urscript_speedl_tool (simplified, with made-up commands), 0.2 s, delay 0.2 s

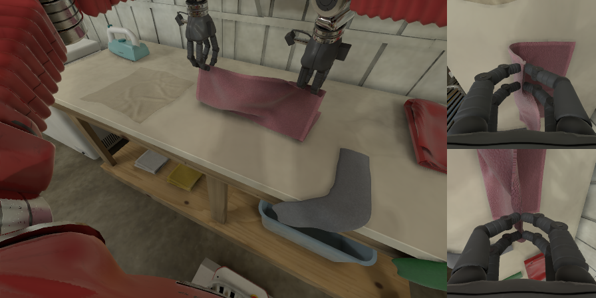R 249 268 481, 20 94 29, 55 -35 75, 0, tips 19 -8 143, 18 7 143, -18 8 143, -18 -7 143. L -63 278 632, 5 100 8, 59 -9 80, 2, tips 19 10 144, 18 -8 143, -18 -8 143, -18 9 144. Camera 439, 0 75 66, 100 0 0

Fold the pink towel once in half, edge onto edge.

right: speedl(in_tool([-0.002, -0.013, -0.095, 0.34, -0.01, -0.01]), a=5)
right: rq_move(255)
right: set_thumb([0.000, 0.000, 0.000])
right: set_index([0.000, 0.000, 0.000])
right: set_middle([0.000, 0.000, 0.000])
right: set_ring([0.000, 0.000, 0.000])
left: speedl(in_tool([0.035, 0.084, -0.090, -0.13, -0.02, 0.00]), a=5)
left: rq_move(255)
left: set_thumb([0.001, -0.006, -0.003])
left: set_index([0.000, 0.000, 0.000])
left: set_middle([0.000, 0.000, 0.000])
left: set_ring([0.000, 0.000, 0.000])
